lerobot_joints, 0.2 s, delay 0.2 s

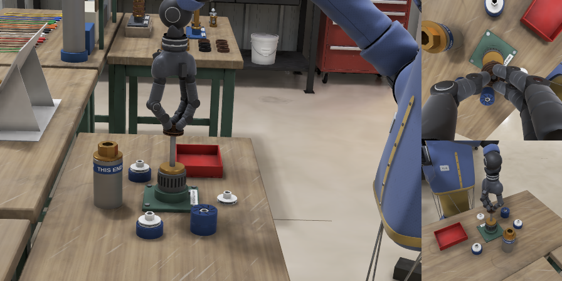R joints 132 7 -113 94 -70 40 -41, 712 122 213, 0 0 -100, -79 -61 0, 3, tips 0 -14 176, 15 11 178, -15 13 178. Torso joints 451. Camera 491 1727 750, 7 -94 -34, -99 -9 5
{"j1.pos": 132.0, "j2.pos": 6.6, "j3.pos": -112.7, "j4.pos": 94.4, "j5.pos": -69.5, "j6.pos": 39.8, "j7.pos": -40.9, "grip.pos": 2, "thumb_x.pos": 0.0, "thumb_y.pos": -13.6, "thumb_z.pos": 176.1, "index_x.pos": 15.2, "index_y.pos": 10.6, "index_z.pos": 178.0, "middle_x.pos": -15.2, "middle_y.pos": 13.1, "middle_z.pos": 177.8, "t1.pos": 451.2}

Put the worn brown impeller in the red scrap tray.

{"j1.pos": 133.7, "j2.pos": 6.1, "j3.pos": -112.8, "j4.pos": 92.8, "j5.pos": -70.7, "j6.pos": 42.3, "j7.pos": -42.6, "grip.pos": 0, "thumb_x.pos": 0.0, "thumb_y.pos": 17.7, "thumb_z.pos": 157.9, "index_x.pos": 15.2, "index_y.pos": -13.8, "index_z.pos": 165.6, "middle_x.pos": -15.2, "middle_y.pos": -11.2, "middle_z.pos": 166.2, "t1.pos": 452.0}
